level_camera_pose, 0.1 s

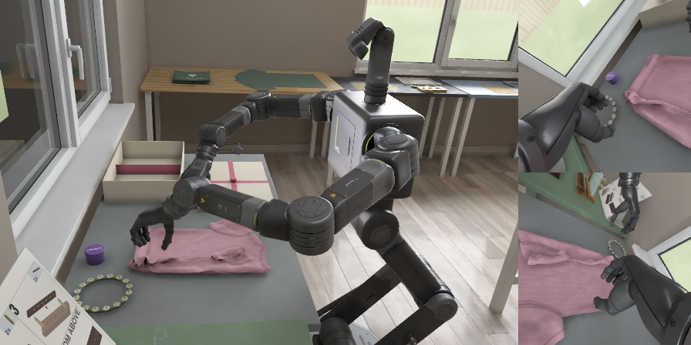R -158 677 1255, -4 100 -8, -37 -9 -93, 40, tips 15 19 124, 21 74 125, 4 74 125, -13 74 121, -27 76 110. L -239 665 1000, -9 100 3, 92 9 -37, 40, tips 15 -20 124, 21 -74 125, 4 -74 125, -13 -75 122, -28 -77 109. Base. Camera 812, 2 41 91, 100 -5 0
R461669564496600492463491407040t500500500i500500500m500500500r500500500l500500500 L440666500491600503592509463040t500500500i500500500m500500500r500500500l500500500 B500500500

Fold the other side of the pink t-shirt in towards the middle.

R459670563497600492463491407040 L438668500492600503592508463040r500501500 B535500500
